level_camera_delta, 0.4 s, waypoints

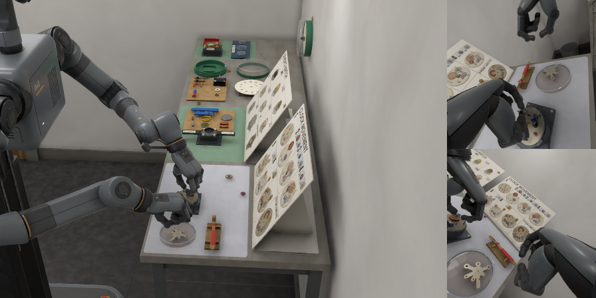R -114 979 1125, 30 95 8, 92 -31 25, 3, tips 17 32 107, 25 60 109, 6 44 74, -13 40 66. L -107 1030 1330, 0 100 1, -72 0 69, 4, tips 17 -30 107, 25 -58 109, 6 -44 67, -13 -41 59. Base. Camera 1092, 0 55 84, 100 -1 0

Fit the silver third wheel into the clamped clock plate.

R500500500500500500501t500499500i500500500m500500500r500500500 L502513497499500503496t501497499i500503499m500500501r500500500 B500500500
